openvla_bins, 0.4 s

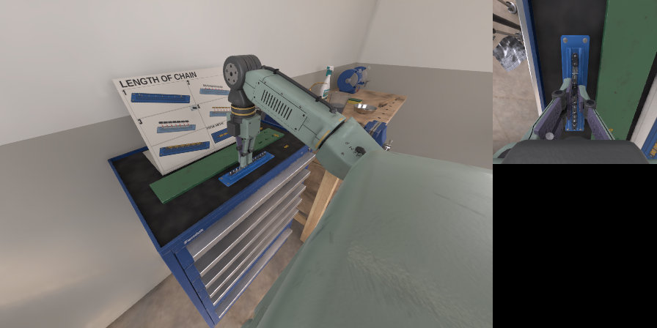R -9 -17 529, 0 80 60, -71 -42 57, 9. Base. Head -49 37. Camera 354, 0 -80 -60

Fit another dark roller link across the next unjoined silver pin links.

128 133 132 128 134 132 1 128 128 128 128 128
